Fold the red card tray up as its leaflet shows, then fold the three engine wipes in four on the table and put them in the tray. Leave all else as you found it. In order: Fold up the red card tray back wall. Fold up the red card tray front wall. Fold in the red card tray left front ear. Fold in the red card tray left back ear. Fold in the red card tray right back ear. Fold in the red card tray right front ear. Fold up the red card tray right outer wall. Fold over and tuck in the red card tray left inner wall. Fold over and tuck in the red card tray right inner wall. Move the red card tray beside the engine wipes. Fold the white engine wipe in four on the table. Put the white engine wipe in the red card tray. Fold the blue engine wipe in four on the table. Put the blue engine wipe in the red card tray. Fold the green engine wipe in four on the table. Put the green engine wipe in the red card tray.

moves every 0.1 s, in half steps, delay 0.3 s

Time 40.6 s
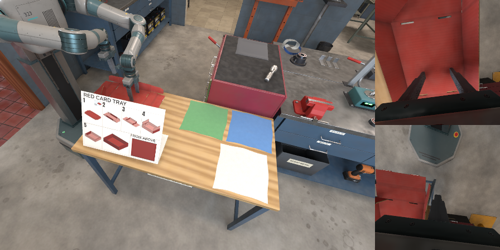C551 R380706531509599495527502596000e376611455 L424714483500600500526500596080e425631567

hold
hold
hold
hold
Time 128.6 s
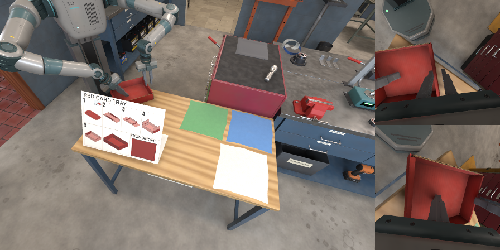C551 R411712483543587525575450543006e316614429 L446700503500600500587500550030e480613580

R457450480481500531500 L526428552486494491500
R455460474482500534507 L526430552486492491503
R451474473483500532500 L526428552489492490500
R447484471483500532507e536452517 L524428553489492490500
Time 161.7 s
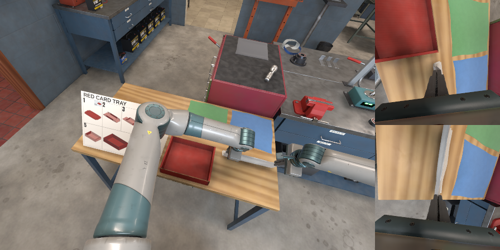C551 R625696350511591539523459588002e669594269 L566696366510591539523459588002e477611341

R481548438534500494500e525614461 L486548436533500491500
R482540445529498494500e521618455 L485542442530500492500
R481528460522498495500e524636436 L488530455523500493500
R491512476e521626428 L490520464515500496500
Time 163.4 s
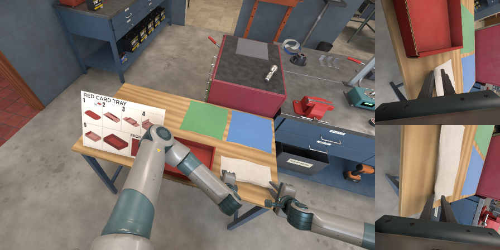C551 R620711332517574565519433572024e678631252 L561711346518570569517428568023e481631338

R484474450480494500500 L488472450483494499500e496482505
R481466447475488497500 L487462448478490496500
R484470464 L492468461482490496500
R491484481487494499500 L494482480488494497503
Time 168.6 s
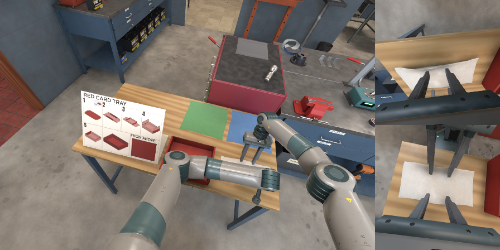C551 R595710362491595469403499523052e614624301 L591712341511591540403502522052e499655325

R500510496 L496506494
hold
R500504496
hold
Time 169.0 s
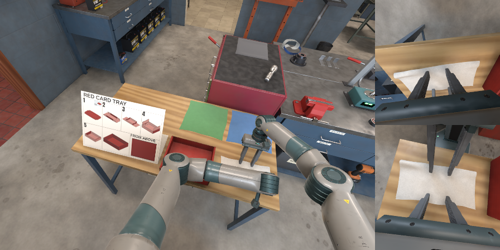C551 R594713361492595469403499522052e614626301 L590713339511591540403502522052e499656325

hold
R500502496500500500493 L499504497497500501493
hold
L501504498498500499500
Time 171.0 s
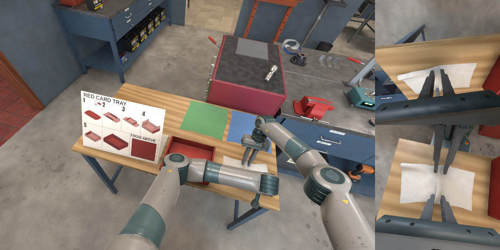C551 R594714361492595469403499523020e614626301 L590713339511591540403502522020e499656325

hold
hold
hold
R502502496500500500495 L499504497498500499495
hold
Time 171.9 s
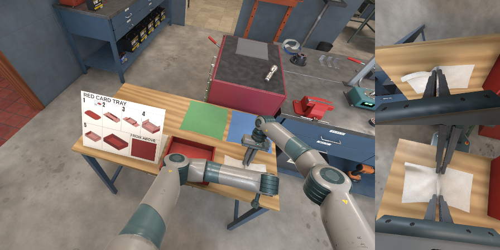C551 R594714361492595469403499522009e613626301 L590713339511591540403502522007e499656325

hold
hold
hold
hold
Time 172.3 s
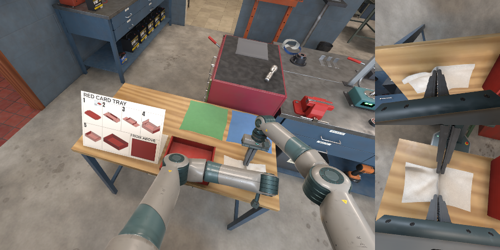C551 R594714361491594468403499522003e613626301 L590713339511591540403502522003e499656325

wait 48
R502490496 L499492497
R502476496 L499478497497502501500
R503454495502506501500 L498456499499506502500e497472516
R504436495502512501500 L496436500500514500500e491460524
R506422496500524500500 L489424504500524500500e475452530
R509418500500534500500 L484418510500532500500e462448533
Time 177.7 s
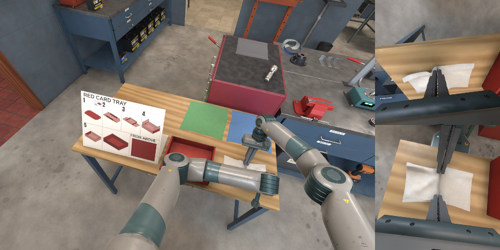C551 R595711361491595469403499523003e616624301 L590711339511591539403502523003e499655326

R511418505500540500500 L480418519500540500500
R511422510500544500500 L479422526500544500500
R513428515499546502500 L479428534500546500500
R513434519499548502500 L481436540499546502500
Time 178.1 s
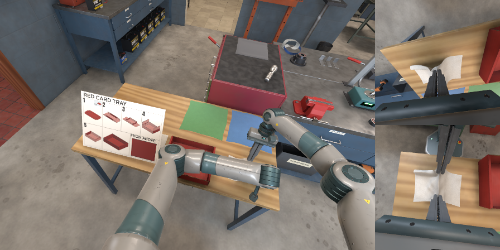C551 R596697362486595471408499539003e625615299 L588697341518591538408502540003e493646331

R511446523499546502500 L481446546500546500500
R510456527500546500500 L482456551500546500500
R509468528500546500500 L481468555500546500500
R507478528500546500500 L484476557500546500500
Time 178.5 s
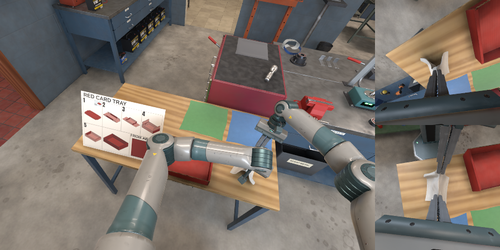C551 R598686365478595476422499563003e629610298 L585686347527591531423501563003e483637336

R507486528500546500500 L484486557500546500500
R507490528502546501500 L485490559501546498500
R506494525502548501500 L485494559501546498500
R504496524502548501500 L486496558501546498500
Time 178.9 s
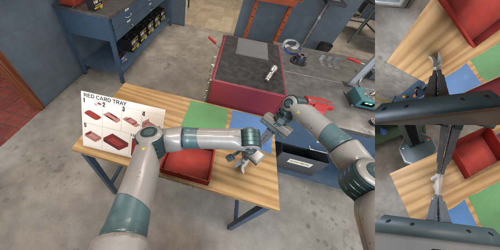C551 R600682371473595482442499582003e630608298 L582682357534591522443501582003e475632338

R501498521500546500500 L489498557502546501500
R501498521500546500500 L490498555502546501500
R500498518500546500500e511496494 L491498553502546501500e518484504
R498498514502546501500e517492492 L491498551500546500500e525484503
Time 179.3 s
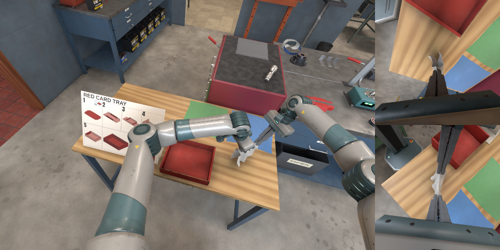C551 R601681375469595491468499595003e632608297 L580681368540591512468502595002e471630338

R496498509502546501500 L490498549502546501500
R493498506502546501500 L490500544502546501500
R492500503500546500500 L491500538503544499500
R489500499500542500500 L494502532502542501500
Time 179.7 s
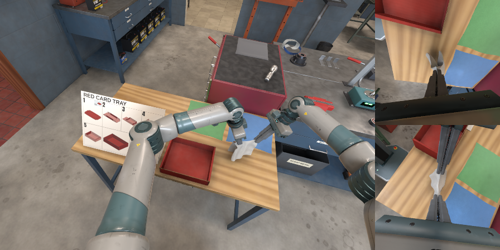C551 R601682379468595500495499600003e637606295 L578681377541591500495502600002e474627339

R491500496499536502500 L494500526502536501500
R492500494501528503500 L496500518502528501500
L496498509502518501500
R495498496500508500500
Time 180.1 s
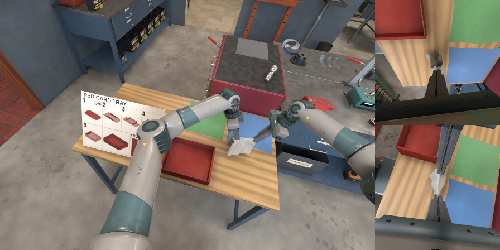C551 R599682380469595508520499598003e642604292 L577682384540591490520502598002e482626339

hold
hold
hold
hold
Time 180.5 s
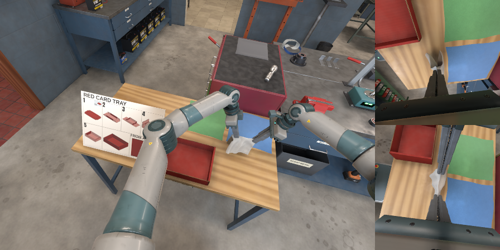C551 R599682379469594510527499596003e644604291 L577682385539591488528501596002e484625339

hold
R500498496
R502498496
hold
hold
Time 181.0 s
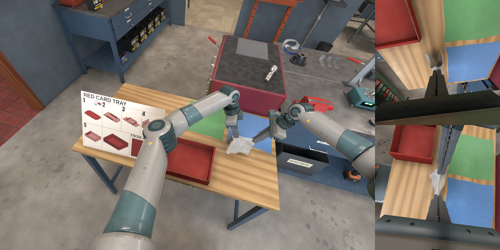C551 R599682379469594510527499596003e644604291 L577682385539591488528501596002e484625339

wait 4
L499498497
R500500496 L497500496
R496512480508500497500 L494512480508500497500
R489530457519500493500 L488530459518500495500
R484540435526500492500 L482542434526500492500
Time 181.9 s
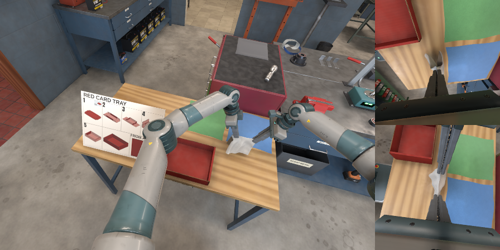C551 R599682379469594510527499596003e644604291 L577682385539591488528501596002e484625339

R478540419530500492500 L478542419528500491500e400546488
R476542414529500494500 L477542412528500491500e406542484
R475546411529500494500 L477546412528502491500
R476552414529500494500 L478552415530502492500
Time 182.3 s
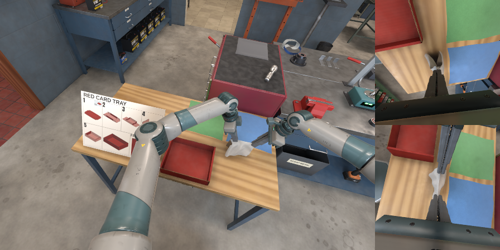C551 R597688372473594520527488595003e655602283 L575687378541591498527490596002e470632338

R477556416529498494500 L478556419531502490500
R478556421529498494500 L481556423530500492500
R479556428529498494500 L483556428528500491500
R480552435529500494500 L484552435528500491500
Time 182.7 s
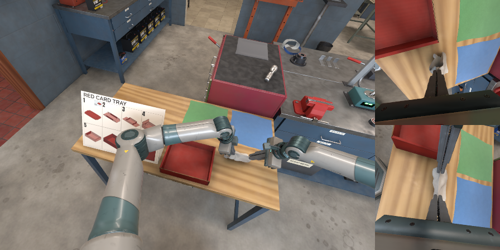C551 R594696358477590537527469591003e664602275 L571696364545588514527471592002e456639334

R483550443529500494500 L485550442526500492500
R486542454527500495500 L488544450525500494500
R489536462522500495500e509574471 L491538458522500495500
R494522475517500497500e505548480 L493524472516500494500
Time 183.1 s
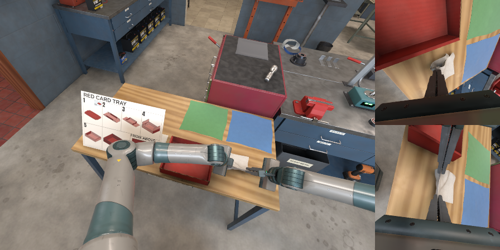C551 R590706346480583552524453585003e669617268 L568706352550582529524454586002e449650328

R495510487e499524493
Re498508499
hold
hold
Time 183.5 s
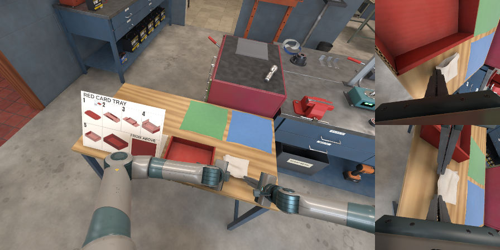C551 R589712340482577562523442578003e671627264 L567712346552576539523444580002e446658323

hold
R501496503500500500511 L501496503500500500512
R501492507500500500521 L501492507500500500522
R501490512 L501494507
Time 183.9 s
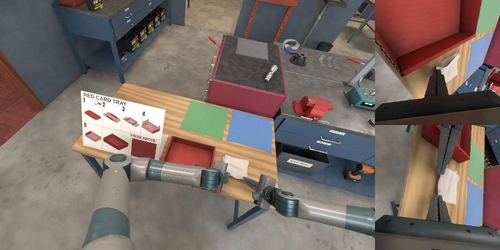C551 R589712340482576563523441578003e671627264 L566712346553576539523443579002e446658323

R499496502498500499503 L499496502499500502503
R497492488493500501500 L495494487494500504500
R490490469488500503500 L491490467489500506500
R486478454482500505500 L487480452482502505500
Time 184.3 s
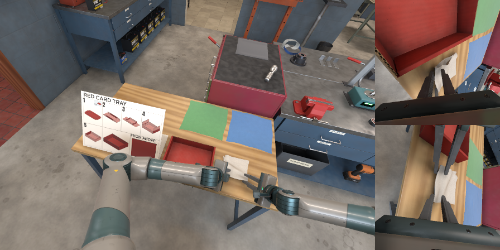C551 R589711341483576563523441578026e671626265 L567711347553575539522443579026e446657324

R486466449475500506506 L485466451475500506506
R500446462470500508500 L482444467470500508500
R512426479465500508504e503382512 L481424489464500510504
R530410503463500509500e501368507 L477408516462500511500e503448526
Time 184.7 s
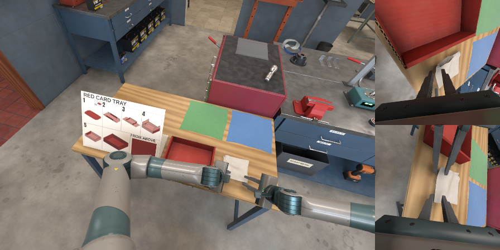C551 R587708335481581555524449583032e671621265 L565708341551580532524451584032e446654325

R539400521463500509500e502392501 L478400534463500509500e502404538
R529418523472500507500e503436495 L483420532472502507500
R515452511484500506500 L491452520
R504482502 L496484503493500501500
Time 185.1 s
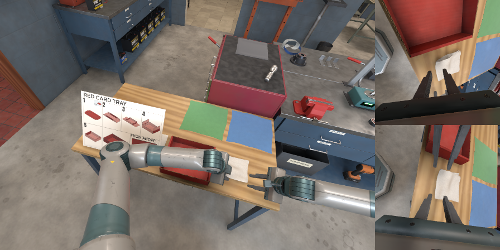C551 R591695334477590537526469591036e672602266 L561695342546588514526472592036e446644330

L498494499
hold
hold
R523496507496500498503 L509508500501498512500
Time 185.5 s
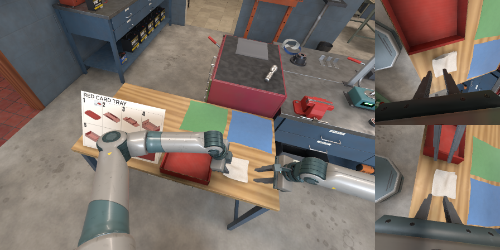C551 R593689336474592531527476593036e673599265 L560689344544589508527479594036e446636333

R548494511494500495504 L521518499502496523503
R567490518490500493500 L530524497501494531500
R571490518489500495500 L533526496502492534500
R573490519489500495500 L531526495502492534500
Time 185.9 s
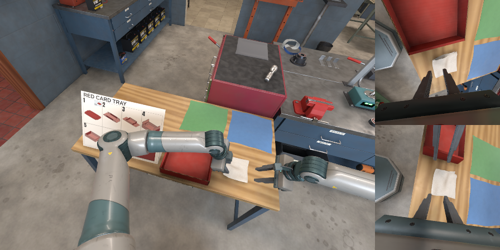C551 R596689337475592529527477594040e673598264 L561690345540591508527480594039e450635334

R570490520487500494505 L529526496502492534503
R568492525486500491500 L529528496502492534500
R563494530485500491503 L529532496502494534500
R561498535485500491500e472494536 L529538496500496533500
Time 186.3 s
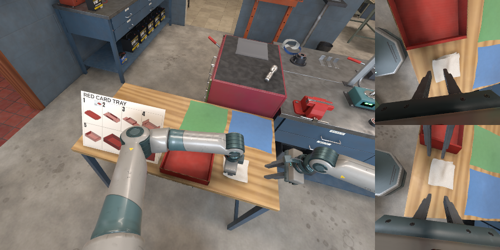C551 R609687340478595523526483595045e675597262 L567695344520597510526485595042e469633338

R558500541482500491504e467500542 L526542497499496535500
R555500543480500491500 L526544497499496535500
R548502543480502491500 L524546496500496533503
R531502528486502493500 L517548497501498522500
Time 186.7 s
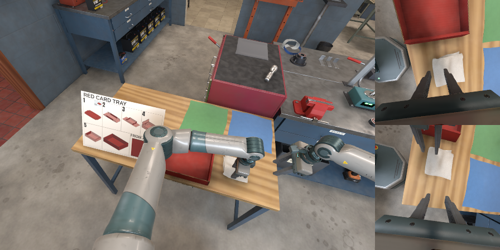C551 R620687346483598513525492596052e672596266 L572702344500600510526491596042e487632337

L507546499
R501496503 L498538499
L497528496
R498496499501500498500 L497516496
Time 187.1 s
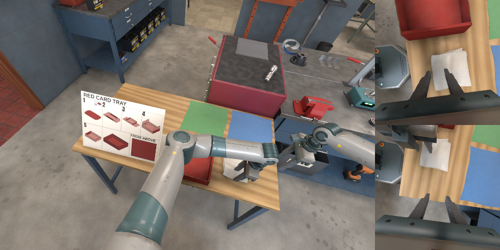C551 R627688352486599503526500597052e666597273 L576710344484598509525495597045e502634333

hold
L498502499
hold
hold
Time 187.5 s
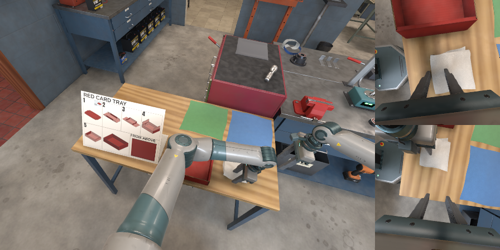C551 R627687352486599504526500597052e666597273 L576714343484598510526495597045e502636333

hold
hold
R497498501
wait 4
L498502499501500498490
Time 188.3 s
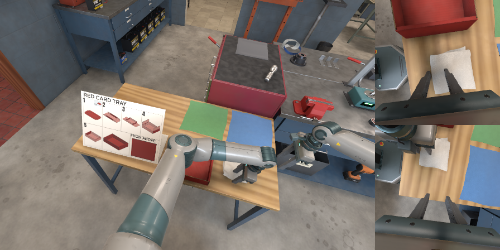C551 R627688352487599504526500597052e665597273 L576714343484598509526495597045e502636333

hold
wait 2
L498502499500500500490
hold
L496502498500500500490
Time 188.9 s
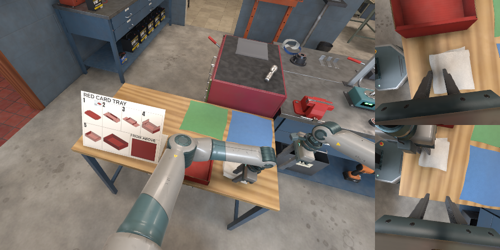C551 R627688352487599504526500597052e665597273 L576714343485598510526495597035e502636333

L496502498500500500490
L496502498500500500493
hold
hold
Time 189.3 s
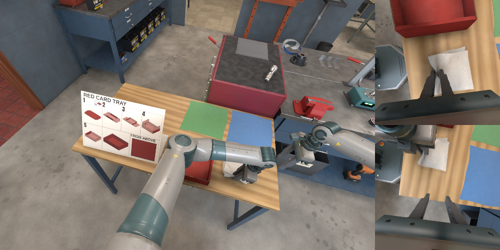C551 R627688352487599504526500597052e665597273 L576714344485598510526494596016e502636333

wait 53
L496490498
L497474501
L500450513500500500495
L502428528
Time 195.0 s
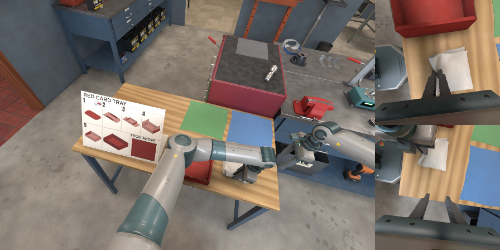C551 R627688352487599504526500597052e665597273 L576714343485598510526494596008e502636333

L503416537
L501416540499500502500
L497416543
L493416543497500501500
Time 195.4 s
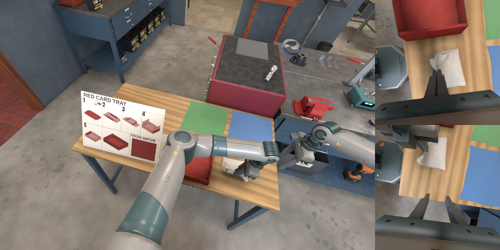C551 R627688352487599504526500597052e666597273 L577704347485598510526494596003e502630334

L486418544497500501500
L481420546497500501500e498446510
R496498498 L470424545496500503500
L461426546
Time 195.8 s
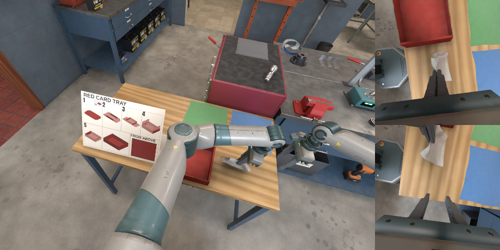C551 R627688352487599504526500597052e666597273 L576690355484598508526496597003e502622336

L449432542497500501500
L441440541
L430448540497500501500
L425458538e444462511
